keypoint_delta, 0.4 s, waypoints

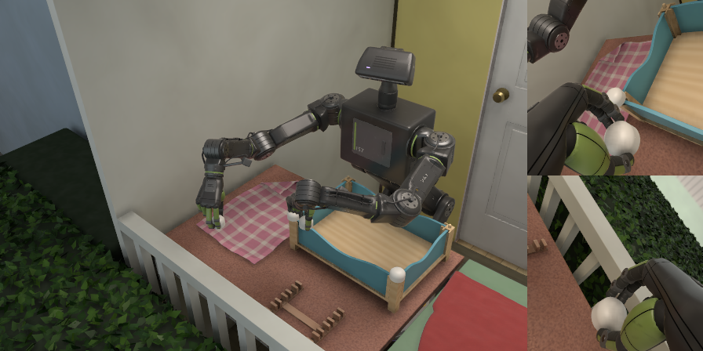R -209 1051 1256, 0 100 -4, -22 -4 -98, 37, tips 15 19 124, 24 70 125, 6 71 125, -10 43 56, -22 41 51. L 64 1049 1231, -1 100 4, 13 4 -99, 36, tips 15 -19 124, 24 -70 125, 6 -70 125, -10 -43 56, -22 -42 51. Base. Camera 1281, -4 58 82, 100 6 0

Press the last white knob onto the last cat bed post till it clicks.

R498501498497500487504502516t501522495i499489498m501489497r500500500l501500501 L498501498498500515502501487t502479495i499510497m500512496r500500500l501501501 B492501496
